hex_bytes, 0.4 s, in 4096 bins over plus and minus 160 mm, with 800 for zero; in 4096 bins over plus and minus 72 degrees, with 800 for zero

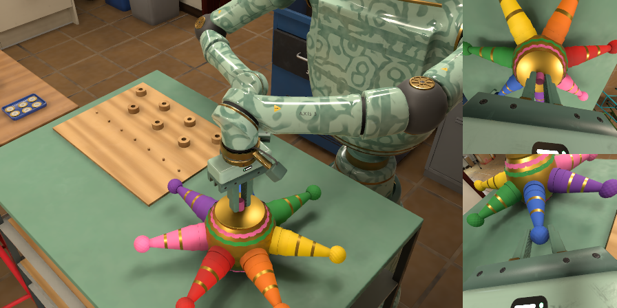R 21 780 849, -7 53 -85, -100 -1 8, 32. L 6 688 653, 0 100 0, -84 0 -55, 16. Base. Camera 1700, -1 65 76, 100 2 0

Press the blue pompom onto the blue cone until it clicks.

8008008008008008009177FD7F87B47F7805807AC7800800800
